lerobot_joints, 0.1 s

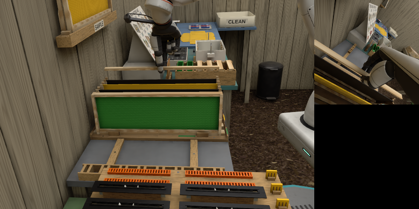R joints 10 21 83 -67 95 70, 620 -238 199, 1 -1 -100, -18 -98 0, 14, tips 21 44 176, 33 79 178, 9 79 178, -15 60 79, -31 59 72. Torso joints 402. Base. Camera 703 847 537, -5 -91 -42, -100 8 -5
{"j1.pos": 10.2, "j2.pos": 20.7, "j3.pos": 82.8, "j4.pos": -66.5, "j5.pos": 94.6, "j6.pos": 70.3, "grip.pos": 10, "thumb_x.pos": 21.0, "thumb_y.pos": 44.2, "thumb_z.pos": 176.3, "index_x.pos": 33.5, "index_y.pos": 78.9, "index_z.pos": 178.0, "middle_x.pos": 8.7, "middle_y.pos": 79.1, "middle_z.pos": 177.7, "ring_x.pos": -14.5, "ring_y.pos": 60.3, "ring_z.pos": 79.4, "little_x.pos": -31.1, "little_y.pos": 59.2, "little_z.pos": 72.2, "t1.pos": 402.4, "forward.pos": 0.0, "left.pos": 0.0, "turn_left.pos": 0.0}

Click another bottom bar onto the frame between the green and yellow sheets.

{"j1.pos": 5.2, "j2.pos": 21.5, "j3.pos": 81.8, "j4.pos": -67.5, "j5.pos": 99.0, "j6.pos": 71.9, "grip.pos": 0, "thumb_x.pos": 23.3, "thumb_y.pos": 63.0, "thumb_z.pos": 171.3, "index_x.pos": 31.6, "index_y.pos": 69.6, "index_z.pos": 175.1, "middle_x.pos": 7.8, "middle_y.pos": 69.8, "middle_z.pos": 173.6, "ring_x.pos": -14.8, "ring_y.pos": 60.7, "ring_z.pos": 79.0, "little_x.pos": -30.5, "little_y.pos": 59.1, "little_z.pos": 72.1, "t1.pos": 402.4, "forward.pos": 0.1, "left.pos": 0.1, "turn_left.pos": 0.0}
